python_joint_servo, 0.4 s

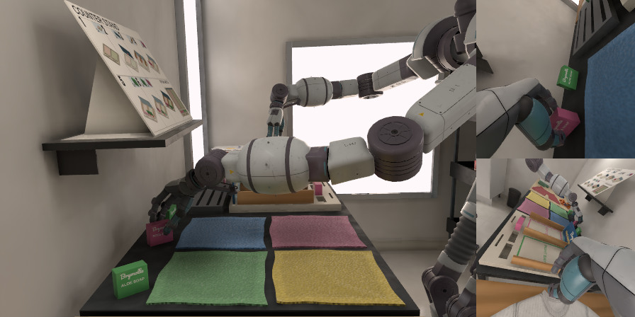R joints 60 70 -48 87 109 -70 -65, 644 -487 178, 1 -1 -100, 34 94 0, 25, tips 21 35 153, 30 81 155, 6 81 155. L joints 68 24 -49 52 59 -31 -49, 1002 214 58, 50 18 -84, -60 78 -19, 46, tips 21 -25 153, 29 -91 155, 6 -91 155. Torso joints 528. Base. Camera 703 1246 434, 7 -98 -18, -100 -6 -4
right.servo_j([1.051, 1.230, -0.830, 1.516, 1.903, -1.219, -1.140])
right.gripper.move(0.025)
right.move_thumb(0.021, 0.035, 0.153)
right.move_index(0.030, 0.081, 0.155)
right.move_middle(0.006, 0.081, 0.155)
left.servo_j([1.194, 0.418, -0.849, 0.915, 1.037, -0.535, -0.853])
left.gripper.move(0.046)
left.move_thumb(0.021, -0.025, 0.153)
left.move_index(0.029, -0.091, 0.155)
left.move_middle(0.006, -0.091, 0.155)
torso.move(0.528)
base.move(0.000, 0.000, 0.000)

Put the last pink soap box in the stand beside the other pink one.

right.move_thumb(0.021, 0.036, 0.153)
right.move_index(0.030, 0.082, 0.155)
left.servo_j([1.187, 0.416, -0.848, 0.907, 1.043, -0.525, -0.863])
left.gripper.move(0.045)
left.move_thumb(0.022, -0.025, 0.153)
left.move_index(0.029, -0.090, 0.155)
left.move_middle(0.006, -0.091, 0.154)
